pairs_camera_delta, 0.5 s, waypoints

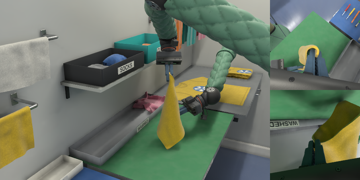R 189 117 1336, -89 42 -16, 31 32 -90, 3. L 150 -50 1218, 0 96 -27, -100 1 3, 3. Base. Camera 684, -1 -94 -34

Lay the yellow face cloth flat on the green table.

R: position x=+21 y=-26 z=+21 rotation rx=-2.1 ry=-18.2 rz=-4.7 grip=+1 | L: position x=+9 y=+3 z=-3 rotation rx=+12.8 ry=+8.1 rz=+2.0 grip=+1 | base forward=+0 left=+0 turn_left=+0.0
